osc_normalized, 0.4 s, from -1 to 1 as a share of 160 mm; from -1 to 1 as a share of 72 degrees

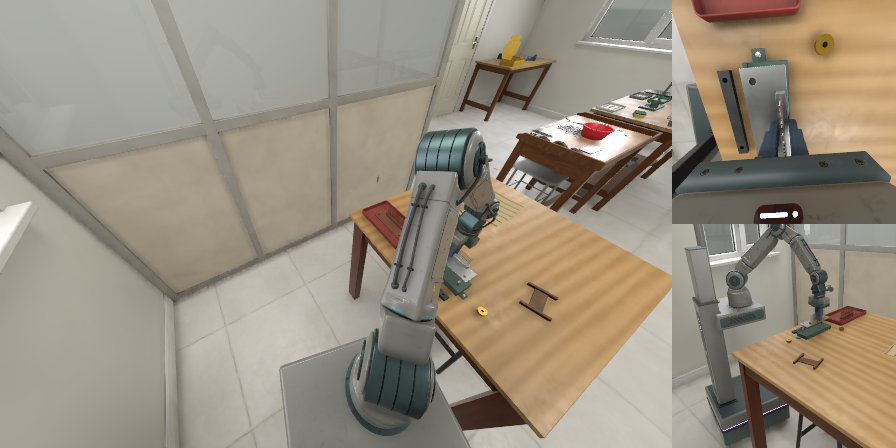R 350 -426 860, 0 0 -100, 22 -98 0, 14. Base. Camera 1 126 1514, 67 -21 -71, -30 -96 0

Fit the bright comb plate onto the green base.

[0.005, 0.011, -0.040, 0.001, 0.003, -0.008, 1.00, 0.000, 0.000, 0.000]
